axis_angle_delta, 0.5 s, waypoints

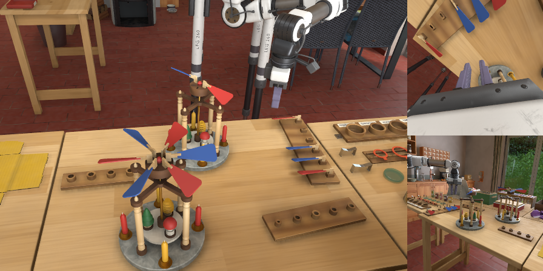R 721 94 197, -1 3 -100, 96 -27 -2, 20. Base. Camera 1594 -136 703, -80 2 -59, -1 100 5

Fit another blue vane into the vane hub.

position: 0.5 15.3 -12.5; rotation: 0.10 -0.06 0.99 22.6
